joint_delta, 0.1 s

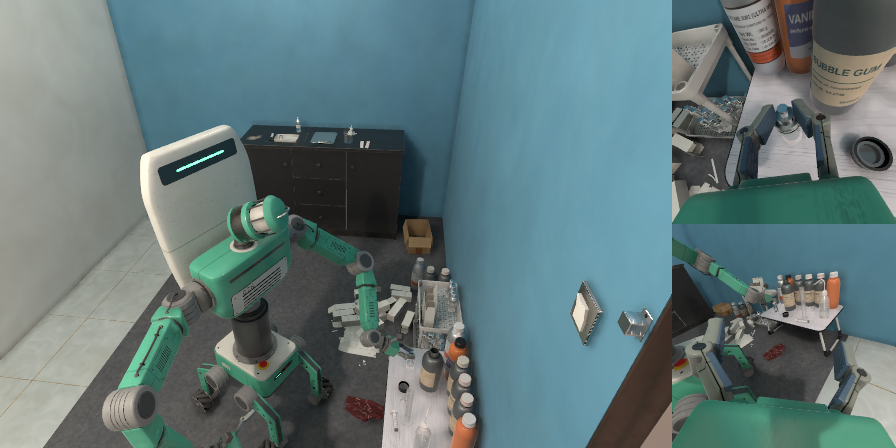R joints 100 59 8 105 58 -66 25, 370 -329 542, 41 91 -7, 82 -40 -40, 116. L joints 48 36 83 77 -6 73 123, 577 396 349, 70 52 -50, 60 -80 0, 22. Torso joints 22. Base. Camera 1026 -829 1843, -48 69 -53, 82 57 -1

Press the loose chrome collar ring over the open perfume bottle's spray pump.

R509502496505499503502500 L499509509511516487482490 T498 B500500500
